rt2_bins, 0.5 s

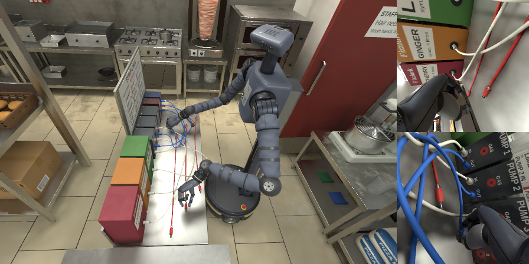R 596 -109 18, 41 -32 -86, 72 69 9, 0, tips 14 36 124, 16 59 126, 7 43 71, -10 40 63, -21 39 57. L 402 507 72, -8 73 -68, -99 -11 0, 9, tips 15 -30 125, 15 -64 125, 6 -43 74, -10 -40 66, -21 -39 60. Base. Camera 366 924 1002, 1 -72 -70, -100 -7 6

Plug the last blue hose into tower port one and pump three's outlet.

0 128 128 128 128 128 128 255 126 115 136 125 140 136 128 128 124 128 128 125 128 128 126 128 128 128 128 128 128 232 128 128 128 128 128 128 128 128 128 128 128 128 128 128 128 128 128 128
